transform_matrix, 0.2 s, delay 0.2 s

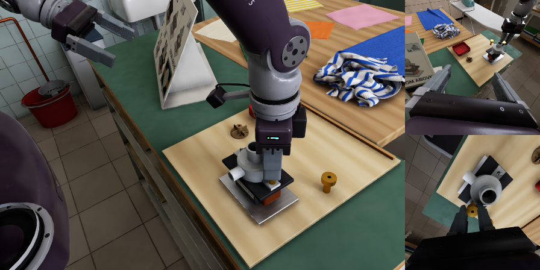R 444 -272 1005, 0 0 -100, 77 64 0, 26. L 389 103 1147, 54 -63 -56, -80 -60 -9, 94. Base. Camera 166 -499 1393, 42 64 -65, 76 -63 -14
right matrix: -0.637 0.771 -0.003 0.444 0.771 0.637 0.003 -0.272 0.004 -0.001 -1.000 1.005; gripper: 0.026
left matrix: 0.279 -0.796 0.537 0.389 -0.489 -0.599 -0.634 0.103 0.826 -0.085 -0.556 1.147; gripper: 0.094
base: 0.000 0.000 0.000

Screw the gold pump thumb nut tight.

right matrix: 0.216 0.976 -0.007 0.444 0.976 -0.216 0.005 -0.272 0.003 -0.008 -1.000 1.004; gripper: 0.000
left matrix: 0.279 -0.796 0.537 0.389 -0.489 -0.599 -0.634 0.102 0.826 -0.085 -0.557 1.147
